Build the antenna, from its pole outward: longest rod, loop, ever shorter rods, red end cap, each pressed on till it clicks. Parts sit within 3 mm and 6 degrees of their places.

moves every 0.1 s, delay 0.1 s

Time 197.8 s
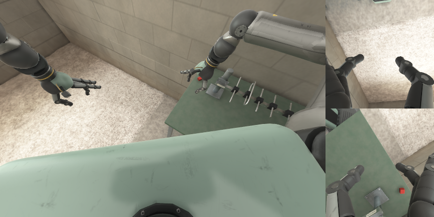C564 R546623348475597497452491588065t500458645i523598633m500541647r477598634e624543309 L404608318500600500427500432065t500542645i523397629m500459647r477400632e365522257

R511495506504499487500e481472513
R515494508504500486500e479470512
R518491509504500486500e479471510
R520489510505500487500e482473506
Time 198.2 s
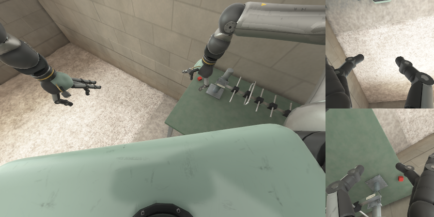C564 R551621351495600501450497587065t500458645i523598633m500541647r477598634e616530314 L404608318500600500427500432065t500542645i523397629m500459647r477400632e365522257

R522487510506501487500e483473504
R523486510506502487500e483473503
R524485510506503488500e484474501
R524484510505503489500e485476499
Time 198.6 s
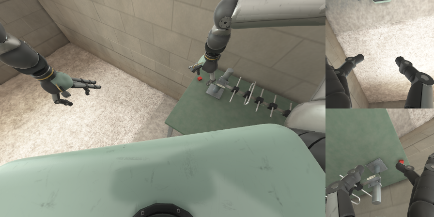C564 R561616357515598509451499587065t500458645i523598633m500541647r477598633e609519316 L404608318500600500427500432065t500542645i523397629m500459647r477400632e365522257

R523483509505502490500e486478498
R521483508505503490500e487480498
R520483507505503491500e488482498
R519484507505502492500e490484497
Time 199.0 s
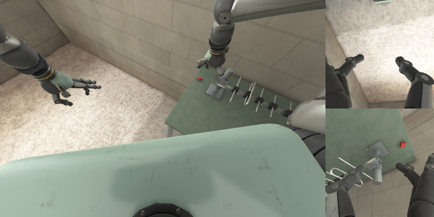C564 R571609361530594516455500589065t500458645i523598633m500541647r477598634e604508314 L404608318500600500427500432065t500542645i523397629m500459647r477400632e365522257

R518485506505502493500e491486497
R515486504504502494500e492488497
R513488503503502495500e493490498
R510490502502502496500e494493499
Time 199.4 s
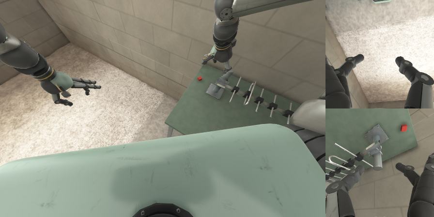C564 R579602365540589521458498591065t500458645i523598633m500541647r477598633e601502312 L404608318500600500427500432065t500542645i523397629m500459647r477400632e365522257

R508492501e495495499
R505495500501501499500
hold
R501499499501500499500
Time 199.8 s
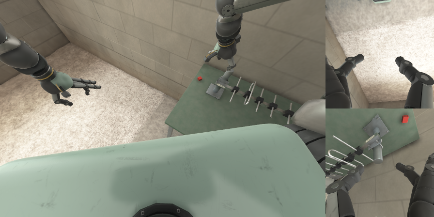C564 R582599366544587522459498591065t500458645i523598633m500541647r477598633e600499311 L404608318500600500427500432065t500542645i523397629m500459647r477400632e365522257

hold
R501500499500500500500
hold
R500504501
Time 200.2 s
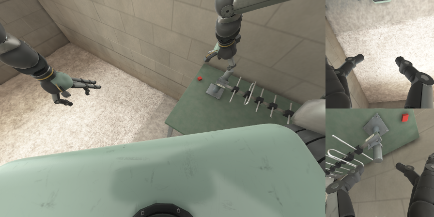C564 R583599366545587522459498591065t500458645i523598633m500541647r477598633e600499311 L404608318500600500427500432065t500542645i523397629m500459647r477400632e365522257

R499512507
R499522514
R498531519
R497536522
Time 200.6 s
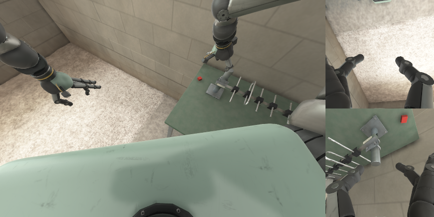C564 R582604369545587522460498591065t500458645i523598633m500541647r477598633e598503315 L404608318500600500427500432065t500542645i523397629m500459647r477400632e365522257

R497538524
R497539525e486532521
R497540525e489541521
R498540524e490543518
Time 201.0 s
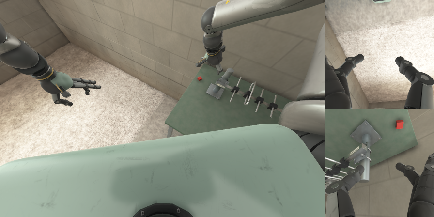C564 R581621380545587522460498591065t500458645i523598633m500541647r477598633e591515324 L404608318500600500427500432065t500542645i523397629m500459647r477400632e365522257

R497540525e487544516
R497539526e485542513
R497540525e482545512
R497537523e482544509
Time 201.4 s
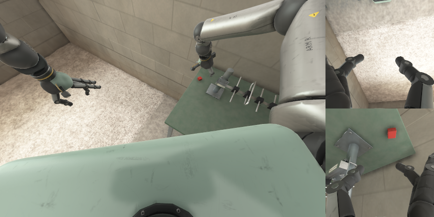C564 R579639391545587522460498592065t500458645i523598633m500541647r477598633e586533331 L404608318500600500427500432065t500542645i523397629m500459647r477400632e365522257

R497534521e481542506 Le501499503
R498528518e480535504
R499521513e484530502
R499512508
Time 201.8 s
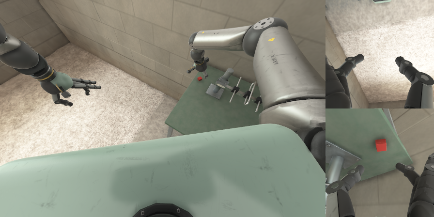C564 R578655401545587522460498591065t500458645i523598633m500541647r477598633e578550333 L404608317500600500427500432065t500542645i523397629m500459647r477400632e365522256

R501505502
R501500499
hold
hold
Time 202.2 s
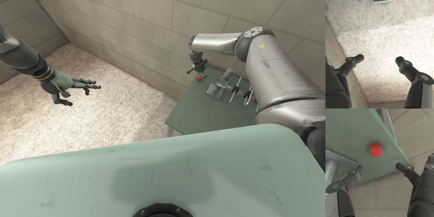C564 R578658403545586522459498591065t500458645i523598633m500541647r477598633e576555334 L404608318500600500427500432065t500542645i523397629m500459647r477400632e365522256

R501512497t500503500m500496500
R502525496500499501500t500507500m500493500
R502528496t500510500m500490500
R501523498t500512500m500489500e492523497
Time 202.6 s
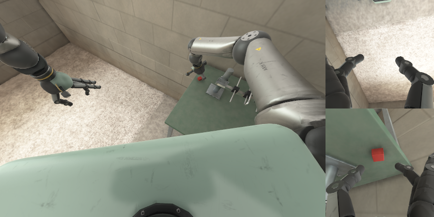C564 R578663403544587522459498591061t500460645i523598633m500538647r477598633e575558333 L404608318500600500427500432065t500542645i523397629m500459647r477400632e365522257

R500514498t500512500m500488500e495519497
Rt500512500m500488500e497510499
R501500499t500512500m500488500
Rt500505499m500494499
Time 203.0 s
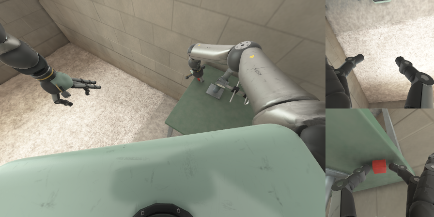C564 R578670402544587522459498591035t500472645i523598633m500525647r477598633e574565332 L404608318500600500427500432065t500542645i523397629m500459647r477400632e365522257

Rt500518493i500503498m500475489r500503498
Rt500531485i500499500m500458474r500499500
R501500499t500535481i500496503m500454468r500496503
Rt500529486i500494505m500461476r500494505
